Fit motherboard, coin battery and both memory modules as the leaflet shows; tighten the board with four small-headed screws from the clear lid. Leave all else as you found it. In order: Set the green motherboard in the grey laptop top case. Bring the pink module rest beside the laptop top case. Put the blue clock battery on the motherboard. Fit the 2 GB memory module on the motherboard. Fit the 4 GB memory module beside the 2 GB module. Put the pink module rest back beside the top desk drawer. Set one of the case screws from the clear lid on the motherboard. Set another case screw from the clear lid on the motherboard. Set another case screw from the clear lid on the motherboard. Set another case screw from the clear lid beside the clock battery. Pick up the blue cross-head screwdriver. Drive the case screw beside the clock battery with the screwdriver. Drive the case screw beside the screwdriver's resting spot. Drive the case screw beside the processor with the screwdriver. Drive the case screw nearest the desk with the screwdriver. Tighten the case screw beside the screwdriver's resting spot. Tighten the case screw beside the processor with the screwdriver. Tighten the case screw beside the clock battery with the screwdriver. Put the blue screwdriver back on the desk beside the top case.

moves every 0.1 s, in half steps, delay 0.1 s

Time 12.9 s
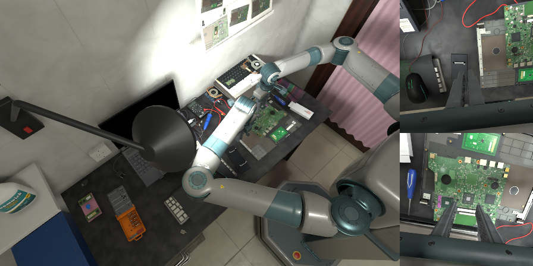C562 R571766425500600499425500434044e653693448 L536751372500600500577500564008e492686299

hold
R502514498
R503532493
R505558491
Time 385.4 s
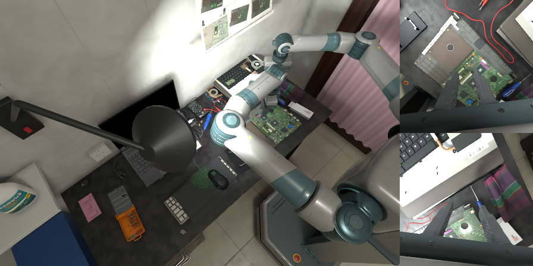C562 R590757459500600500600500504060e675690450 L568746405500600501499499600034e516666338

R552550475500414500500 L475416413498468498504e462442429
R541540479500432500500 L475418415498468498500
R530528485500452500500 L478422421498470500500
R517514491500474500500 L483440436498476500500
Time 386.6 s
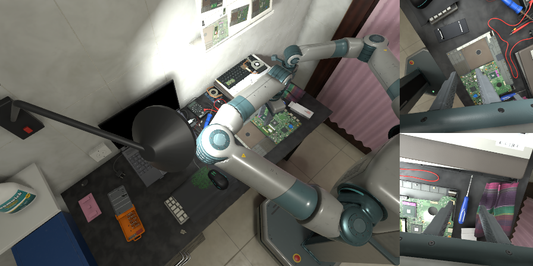C562 R601769454500600500578500563058e686695450 L561722381500600500467500594043e505650317

R500548498500514500500
R500548498500512500500
R500542498500508500500
R500534498
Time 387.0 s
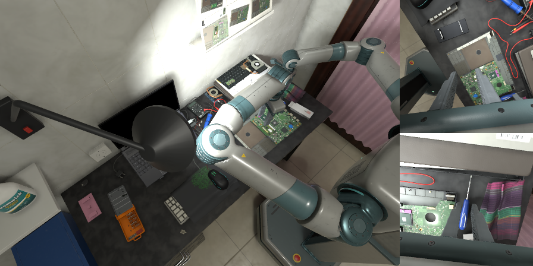C562 R601777454500600500582500557022e686699450 L561722381500600500467500594043e505650317

R500528498
R500520500
R500512500
hold
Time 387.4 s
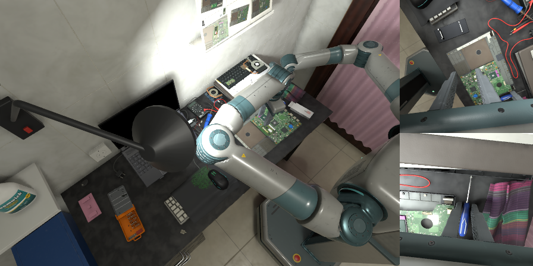C562 R601783454500600499583500556022e685702449 L561722381500600500467500594043e505650317

hold
hold
R502498498500500500478
hold
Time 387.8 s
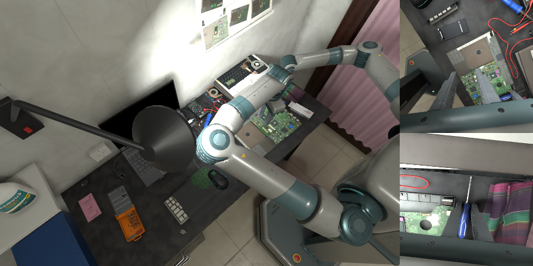C562 R601784454500600500583500556022e685702449 L561722381500600500467500594043e505650317

hold
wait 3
R501496496
R505490491
R506470489
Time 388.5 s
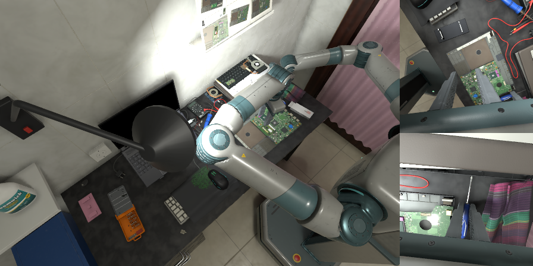C562 R601784454500600499583500556014e685702449 L561722381500600500467500594043e505650317

R506448487e507472505
R504422485497506505500e511462506
R499410482493512509500e517464505
R495420470481526518500e537480502
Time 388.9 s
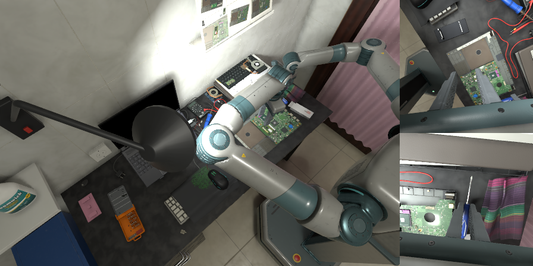C562 R602776452499600499583501555014e687698450 L561722381500600500467500594043e505650317

R491440457470538525500e559496498
R487458445457550534500
R483466438450556537500
R483470434443558534500
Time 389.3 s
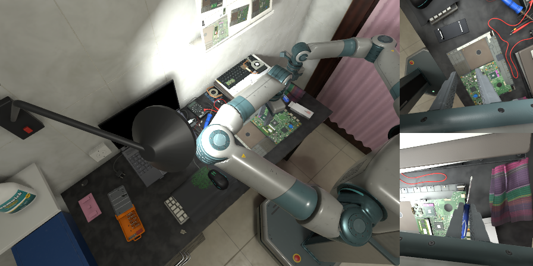C562 R600764446483598486591521535014e697696450 L561722381500600500467500594043e505650317

R483470434439558533500
R483470436432554530500
R485468438429550526500
R485466438425546523500
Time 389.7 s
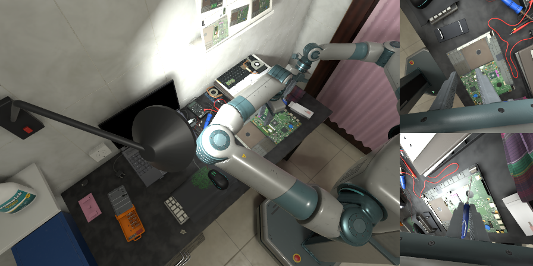C562 R598759434456582463589544490014e712703446 L562722381500600500467500594043e505650317

R486464440422542519500e550542473
R488464439418536518500 L502498500
R488464441418532516500 L509498507
R490464443415526513500 L529500526
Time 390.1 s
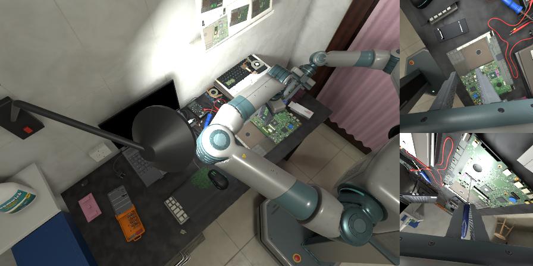C562 R595753423435553445575538447014e722710441 L562722381500600500467500594043e505650317

R493464446417520512500 L550498544
R495468456429512510500e508576466 L572500563
R496476466444508507500e504574465 L584498577
R498486478466504506500e500554474 L591500582
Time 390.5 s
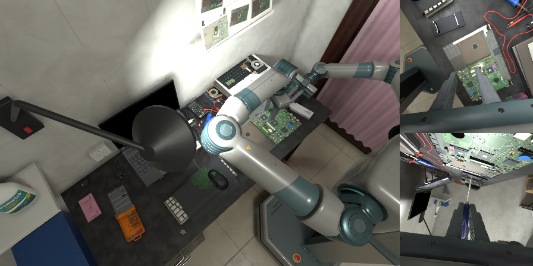C562 R594747414424518438564510424014e727722435 L569722388500600500467501594043e511650326

Re498530486 L591498584
L589500580
R499496496 L582498575
L565498558
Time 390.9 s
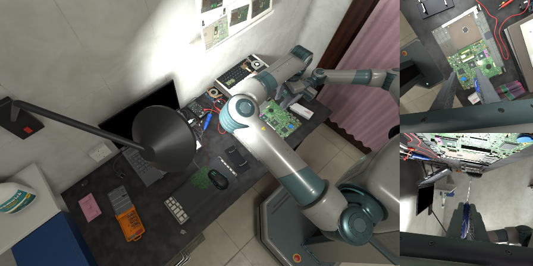C562 R594746412422506437563500422014e727728432 L585723404500600499467501594043e526650343

L545498539e551500540
L524498520
hold
hold
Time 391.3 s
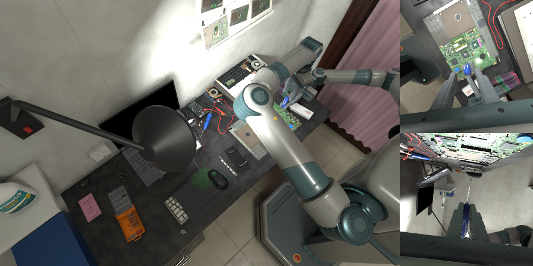C562 R594746412422506437563500422014e727728432 L595723412500600499467501594043e536650351

hold
hold
L501504496
L499512496
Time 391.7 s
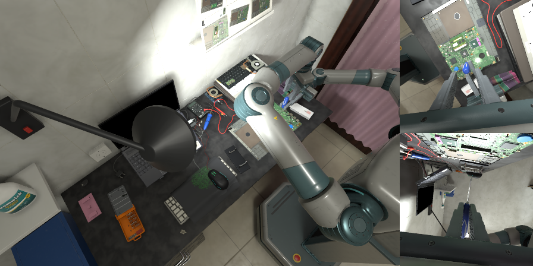C562 R594746412422506437563500422014e727728432 L595723413500600500467500594043e536650351

L499526496
L499538496
L499546496
L499550496
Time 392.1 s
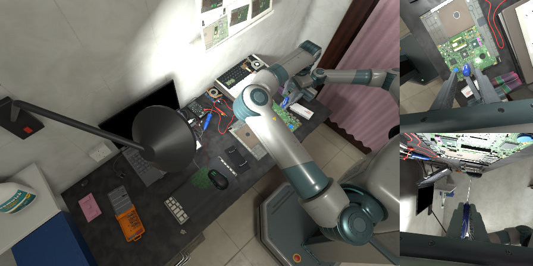C562 R594746412422507437563500422014e727728432 L595728413500600500467500594043e536652352

L500550498
L500548498
L499538496
L499524496
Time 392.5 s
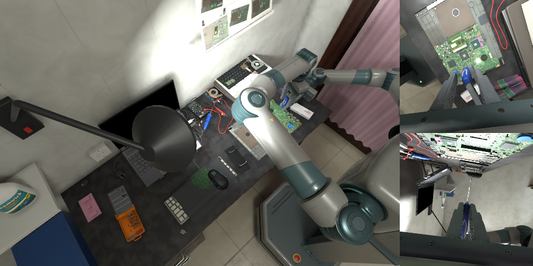C562 R594746412422507437563500422014e727728432 L595737413500600500467501594043e535658353

L499512496
hold
hold
L500498498500500502460
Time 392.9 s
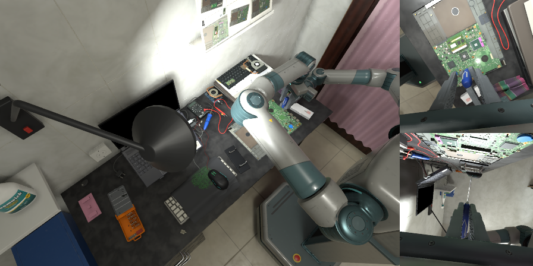C562 R594746412422506437563500422014e727728432 L595740412500600500467500594043e535660353

L500498498500500502460
L502498498500500500478
L501498496
hold
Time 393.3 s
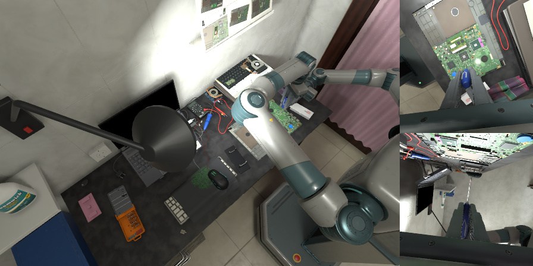C562 R594746412423506437563500422014e727728432 L595740413500600500467500594020e535660353

hold
R500498498500500500526
hold
hold
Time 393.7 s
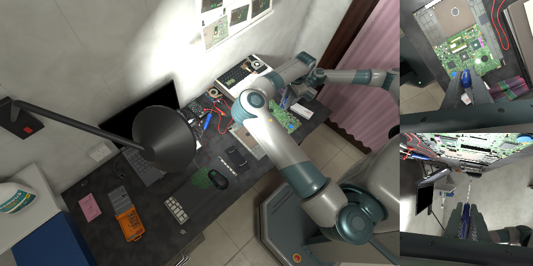C562 R594746412423506437563500422035e727728432 L595740412500600500467500594020e535660353

hold
R504498501500500500504
R512496508e505504495
R525496518502500500513e514508489
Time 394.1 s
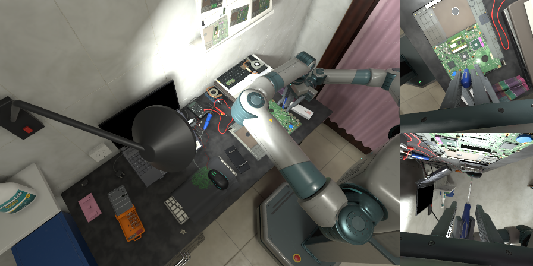C562 R594746412423506437563500422044e727728432 L595740412500600500467500594020e535660353

R542494529e523514482
R547494535500500500504e523516480
R540494530e517512483
R525496518e509510490
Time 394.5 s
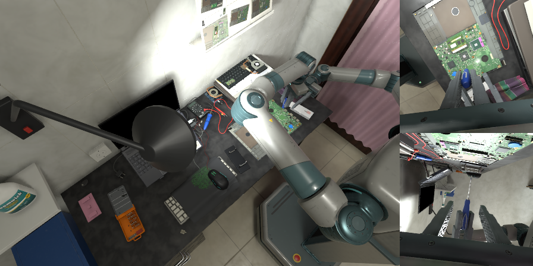C562 R601745418423507437563500422061e731730429 L595740412500600500467500594020e535660353

Re501506496
hold
hold
hold
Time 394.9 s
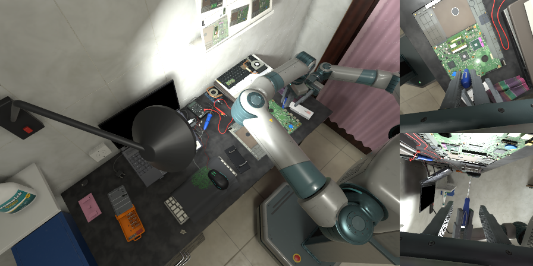C562 R603745420423506437563500422061e733730428 L595740412500600500467500594020e535660353

L500498498500512500500
L500498498500526500500
L500498498502548500500
L499498496502566500500e500508502
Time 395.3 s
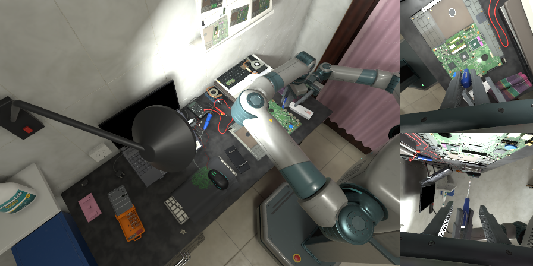C562 R603745419423506437563500422061e733731428 L595740413500600500477500597020e535660353

L499496496500580500500
L500496498500586500500
L502498498500590500500
L499500496500590500500
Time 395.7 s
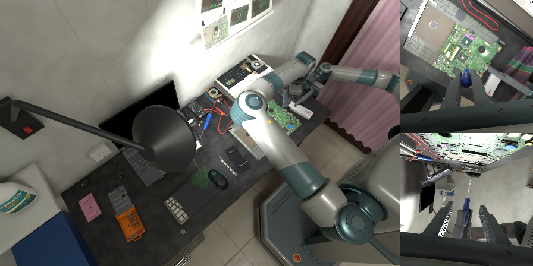C562 R603745419423506437563500422061e733731428 L595740413500600500526500597020e534662353

L499498496500590500500e501514504
L500496498500590500500
L500498498500588500500
L502498498500582500500
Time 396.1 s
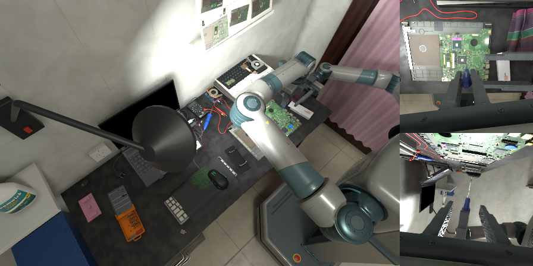C562 R603745419423506437563500422061e733731428 L595740413500600500574500568020e534664354

L502498498500566500500
L499498496500546500500
L499498496500526500500
hold
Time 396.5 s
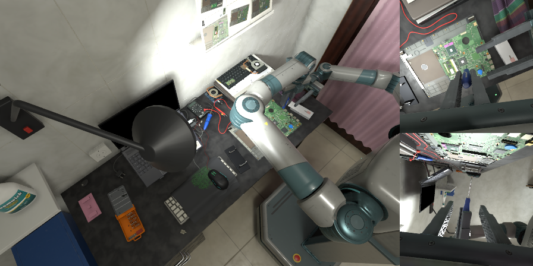C562 R603745419423506437563500422061e733731428 L595740413500600500594500535020e534667354

hold
hold
L500498498502510500500
L500498498502524500500e502498502
L499498496500546500500
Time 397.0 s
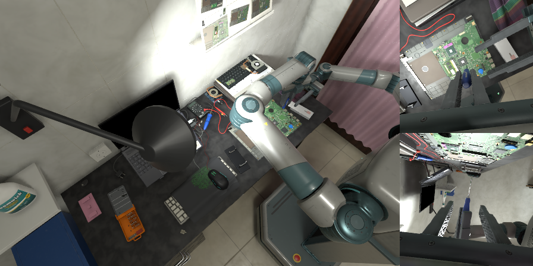C562 R603745419423506437563500422061e733731428 L595740413500600500595500531020e533667354

L499498496500566500500
L499498496500580500500
L500498498500588500500
L502498498500590500500e503510504
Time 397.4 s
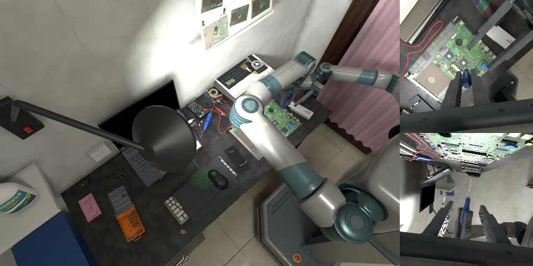C562 R603745419423506437563500422061e733731428 L595740412500600500600500495020e533668354

L502498498500590500500
L499498496500590500500
L499498496500590500500
L500498498502588500500
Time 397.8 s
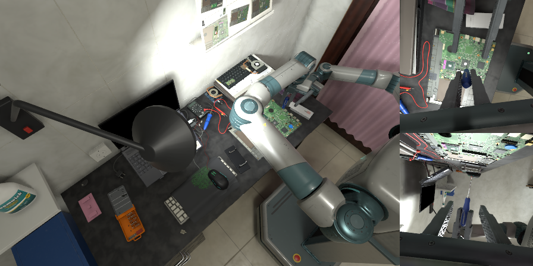C562 R603745419423506437563500422061e733730428 L595740412500600499582499442020e533670354

L500498498502582500500e500506500
L499498496500566500500
L499498496500546500500
L500496498500526500500
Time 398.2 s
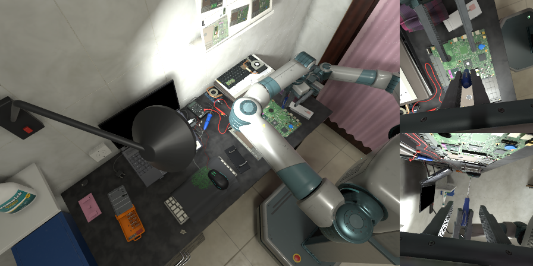C562 R603745419423506437563500422061e733731428 L595740412500600500543500410020e533671354

L500498498
hold
hold
hold
R511498506e501506494
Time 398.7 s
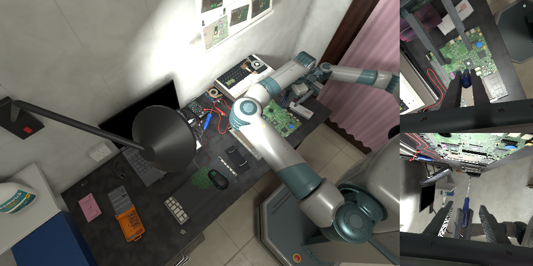C562 R603745419423506437563500422061e733731428 L595740413500600500532500405020e533671354

R525496518502500498500e509506490
R542498531507500491500 L501498496
R553498536513500483500 L505500495500504500500
R550502534524500472500 L521506490500516500500
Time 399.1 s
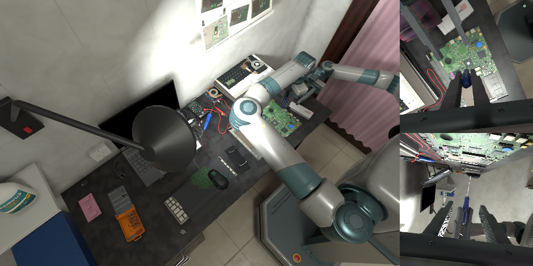C562 R607745423423509437563500422061e735730427 L595740412500600500533500405020e533671354

R545506527532498462500 L538514485500528500500
R540510522537498455500 L557526480500542500500
R540512520539500453500 L563534477500548500500
R540512522541500452500 L552536481500540500500
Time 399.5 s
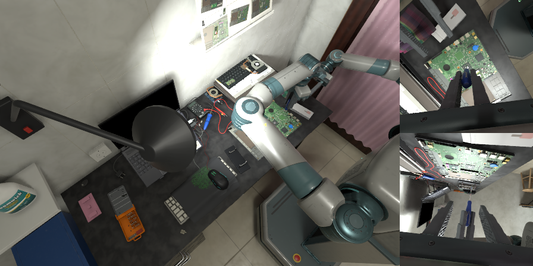C562 R615746428428535440564500423061e740718430 L601742411500600499518499402020e536673356

R540510522540500450500 L532530488502526500500
R541508523540500450500 L515518493
R541508523540500450500 L505506495
R543506525540500450500
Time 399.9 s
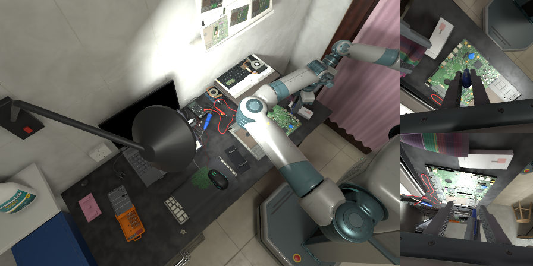C562 R623749433443568453563500423061e740707434 L608748409500600500499500400020e539677359

R543506525540500450500e462476527
R545504527540500450500e454478528
R545502527540498450500e449474531
R543500525539498453500e442480530
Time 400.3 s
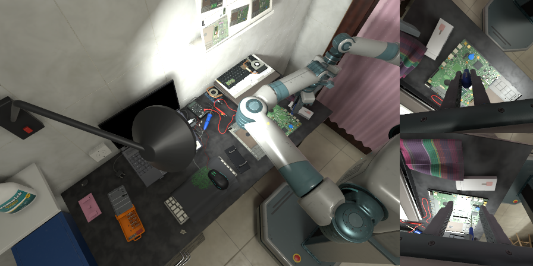C562 R631750438467591473563500422061e735702438 L608748408500600500498500400020e539677359

R541498523537500455500e442484528
R534496519528500465500
R524496512520500474500
R513498504512498486500
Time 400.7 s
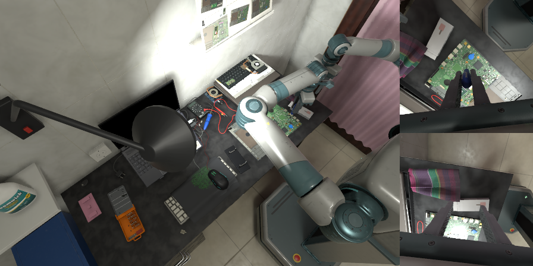C562 R638750443493600495563500422061e726699443 L608748408500600500499500400020e539677359

R504498499
R502498498502500498500
hold
hold
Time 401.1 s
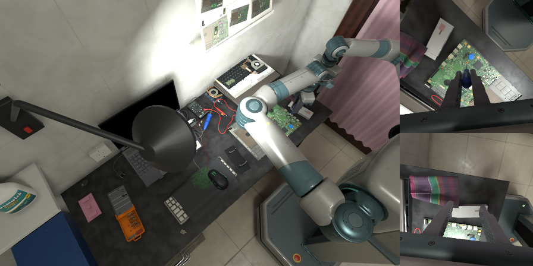C562 R640750444500600500563500423061e723699444 L608748408500600500499500400020e539677359

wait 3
L497498496
hold
hold
L500498498
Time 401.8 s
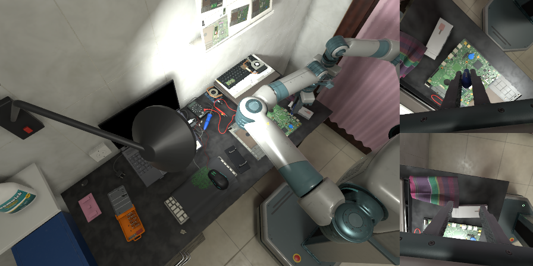C562 R640750444500600500563500423061e723699444 L608748408500600500499500400020e539677359

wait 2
L500498498500490500500
L499498496500474500500
L499500496500450500500e500498500
L499500496500430500500
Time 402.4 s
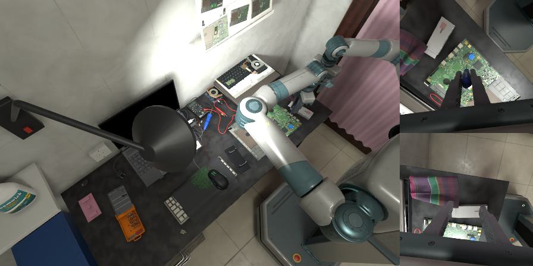C562 R640750444500600500563500423061e723699444 L608748408500600500505500400020e539677359

L497500496500416500500
L498500498500410500500
L498500498500406500500e502492500
L500498498500404500500
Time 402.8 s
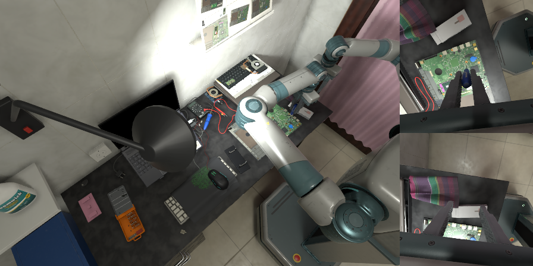C562 R640750444500600500563500423061e723698443 L608749408500600500551500414020e539677359

L499498496500404500500
L499498496500406500500
L497500496500406500500
L497500496500404500500
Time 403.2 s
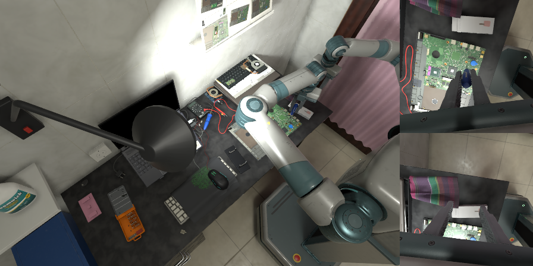C562 R640750444500600500563500423061e723699444 L608749408500600500590500457020e539675358

L497500496500404500500
L499500496500404500500
L499500496502406500500e500492500
L497500496502406500500
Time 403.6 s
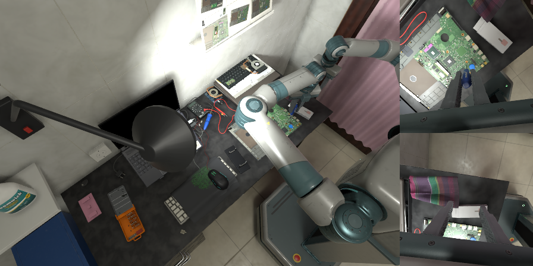C562 R640750444500600500563500423061e723699444 L607750408500600500599500516020e539675358

L498500498500404500500
L497500496500404500500
L500500498500404500500
L499498496500406500500
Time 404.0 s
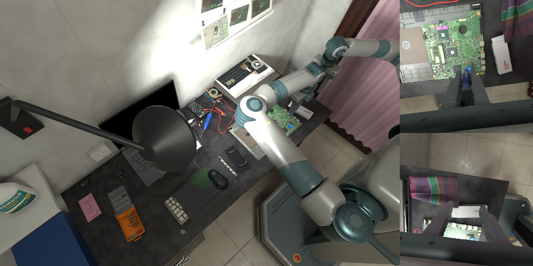C562 R640750443500600500563500423061e723699444 L607750408500600500573500569020e538674358

L497498496500408500500e502490500
L497498496500414500500
L498500498500432500500
L500500498500452500500
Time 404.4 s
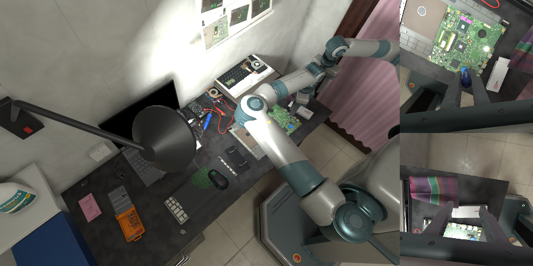C562 R640750444500600500563500423061e723699444 L607750408500600500524500597020e538672358

L500498498500474500500
hold
hold
hold
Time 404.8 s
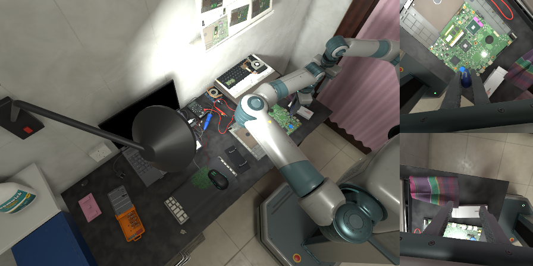C562 R640750444500600500563500423061e723699444 L607750408500600500502500600020e539672358

L502506498
L504514497502500500500
L506522499
L508526499
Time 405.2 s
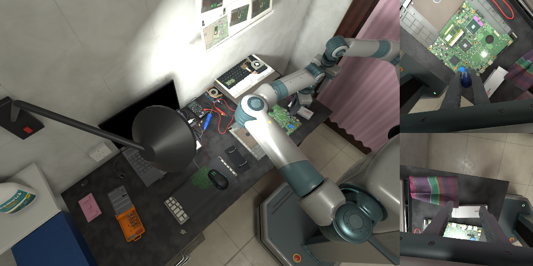C562 R640750444500600500563500423061e723699444 L607752408500600500502500600020e539673358

L506524499
L504518499
L500512498
L500510498
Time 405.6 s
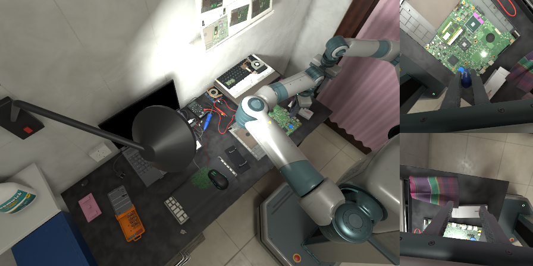C562 R640750444500600500563500423061e723699444 L608756409500600500502500600020e540676359

L500508498
L500506498
hold
hold
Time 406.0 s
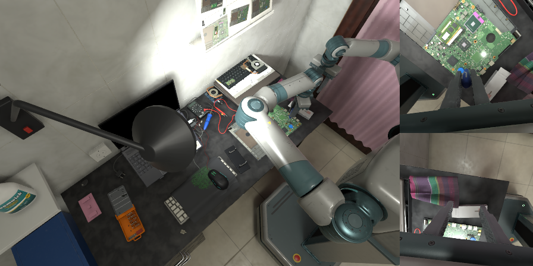C562 R640750444500600500563500423061e723699444 L608758409500600500502500600020e540677359

hold
L499500496
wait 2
L500492498
L500484498
L502484498
L499490496
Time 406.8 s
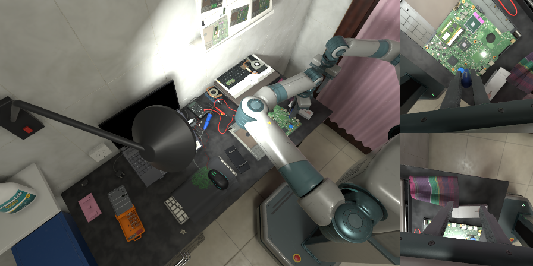C562 R640750444500600500563500423061e723699444 L608757409500600500502500600020e539677359

L497496492
L492498491
L493500493
hold
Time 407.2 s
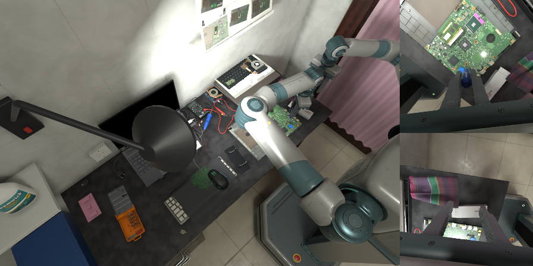C562 R640750444500600500563500423061e723699444 L607756408500600500502500600020e539676358

L499502496
hold
hold
hold
